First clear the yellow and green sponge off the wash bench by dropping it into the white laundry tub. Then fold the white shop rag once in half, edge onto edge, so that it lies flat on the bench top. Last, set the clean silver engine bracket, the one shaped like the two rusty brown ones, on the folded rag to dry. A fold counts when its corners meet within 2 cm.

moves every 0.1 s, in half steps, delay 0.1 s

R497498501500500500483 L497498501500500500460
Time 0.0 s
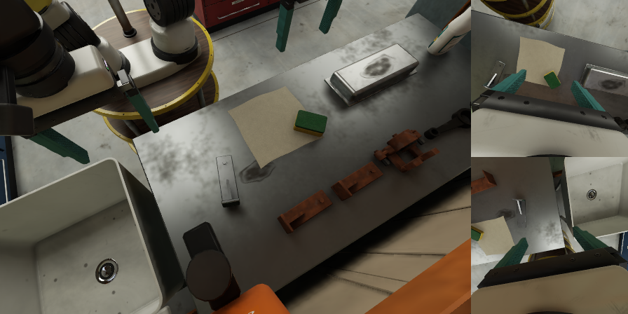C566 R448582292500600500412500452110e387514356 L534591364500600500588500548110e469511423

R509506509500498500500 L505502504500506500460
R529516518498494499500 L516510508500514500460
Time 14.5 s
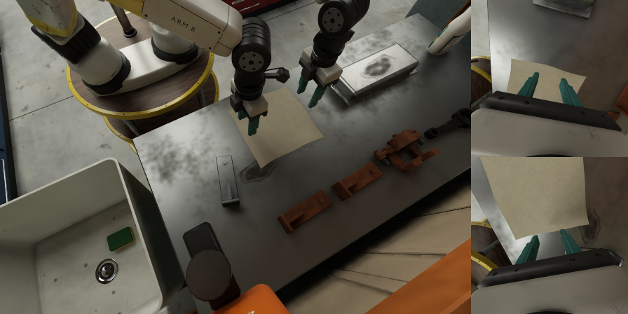C566 R503642337499600500546500411052e424534345 L550642362500600500547500412052e495524410

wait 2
R496498500
hold
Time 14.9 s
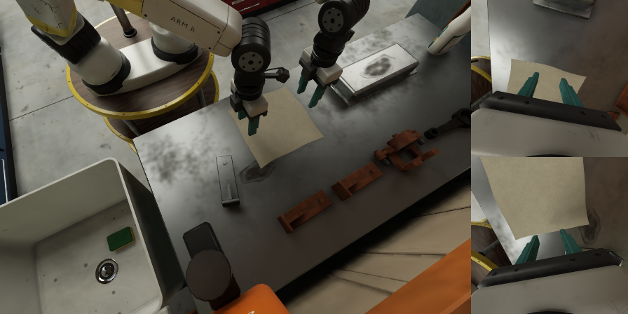C566 R503642337500600500546500411052e424534345 L550642362500600500547500412052e495524410

R496498500
hold
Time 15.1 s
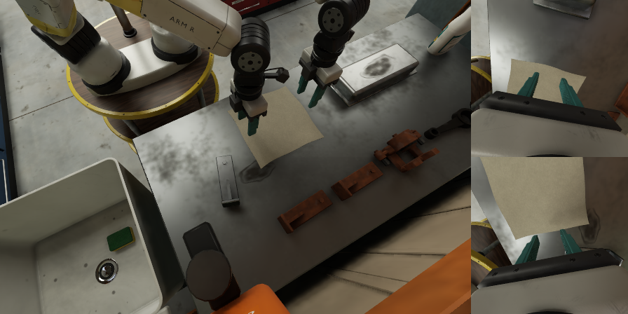C566 R503642337500600500546500411052e424534345 L550642362500600500547500412052e495524410

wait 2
R499522502 L498522504
R501546503 L498546504
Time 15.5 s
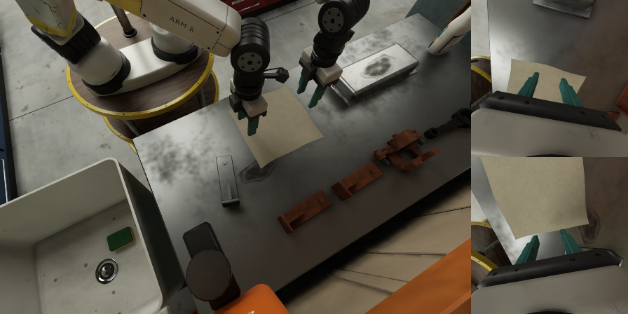C566 R503642337500600500546500411052e425535345 L550642362500600500547500412052e496525410

R501560503500498500500 L500558504
R499558502 L501556503
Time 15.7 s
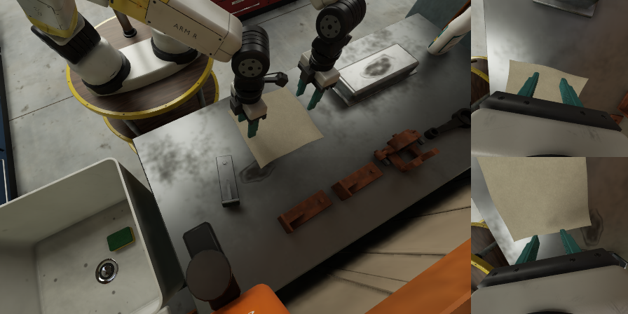C566 R504648337500600500546500411052e428538344 L551649362500600500547500412052e498527408

R497550501 L499550502
R497540501501500498487 L497540501500500500488
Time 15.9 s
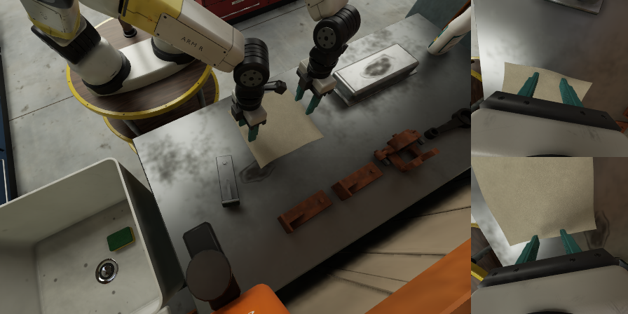C566 R504655337499600500547500412052e430540343 L551655362500600500547500412052e501529407

R497524501 L497524501
R497510501498500499475 L497508501501500498475
